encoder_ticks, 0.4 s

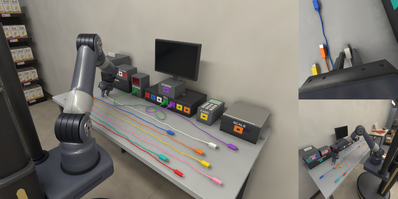R joints -36 47 73 32 46 -72, 485 413 16, 1 47 -88, 100 -3 -1, 28. Torso joints 437. Base. Camera -187 -618 551, 67 60 -44, 67 -74 0
1639,2587,2881,2409,2572,1227,28,437,0,0,2048

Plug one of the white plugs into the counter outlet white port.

1639,2588,2881,2408,2572,1228,0,437,0,0,2048
